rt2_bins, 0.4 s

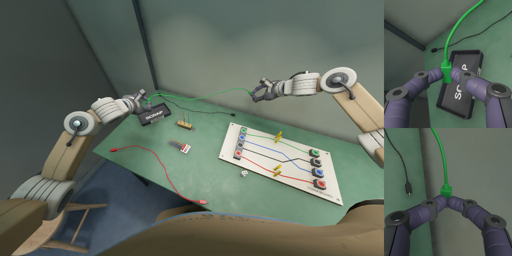R 578 -417 971, 74 14 -66, 59 -60 54, 0, tips 0 -8 144, 0 6 144. L 608 112 971, 79 -33 -52, -61 -58 -54, 6, tips 0 10 145, 0 -13 146. Base. Camera 97 -15 1371, 61 -11 -78, -17 -99 0

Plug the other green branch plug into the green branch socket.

0 69 128 121 102 165 137 255 128 128 128 128 128 128 98 122 128 126 127 120 255 128 128 128 128 128 128 128 128 128
